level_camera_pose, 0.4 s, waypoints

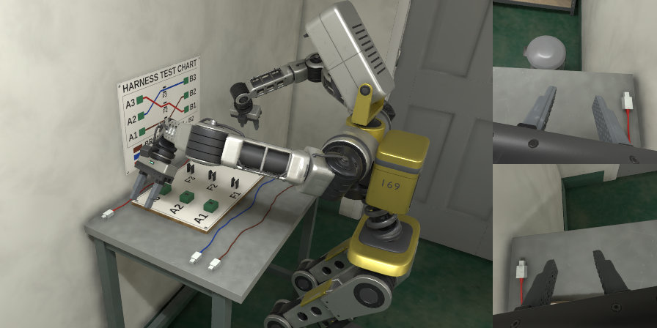R 49 643 1491, 21 81 54, 93 1 -37, 50. L -254 643 936, -37 81 -46, -79 -1 62, 50. Base. Camera 746, 3 48 88, 100 -6 0
R512661623521581554593501463050 L437661484463581454421499562050 B500500500

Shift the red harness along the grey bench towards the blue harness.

R485671638512571570599500483039 L408671499442571459442500581039
